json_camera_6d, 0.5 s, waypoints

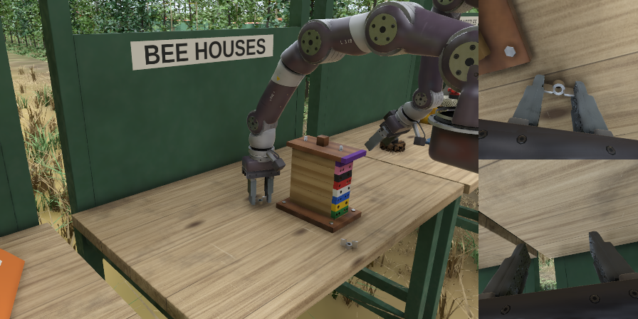R 452 -53 1319, -37 55 75, -82 19 -54, 76. L 59 108 1141, -1 94 35, -96 10 -28, 37. Base. Camera 514, 0 -94 -34
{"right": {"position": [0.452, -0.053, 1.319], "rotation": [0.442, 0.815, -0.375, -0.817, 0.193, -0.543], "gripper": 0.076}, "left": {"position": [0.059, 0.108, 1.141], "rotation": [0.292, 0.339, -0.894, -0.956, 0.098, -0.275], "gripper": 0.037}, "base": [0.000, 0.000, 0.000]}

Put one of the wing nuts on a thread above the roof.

{"right": {"position": [0.453, -0.053, 1.319], "rotation": [0.442, 0.815, -0.374, -0.817, 0.193, -0.543], "gripper": 0.076}, "left": {"position": [0.059, 0.024, 1.110], "rotation": [0.292, 0.333, -0.896, -0.956, 0.099, -0.275], "gripper": 0.027}, "base": [0.000, 0.000, 0.000]}
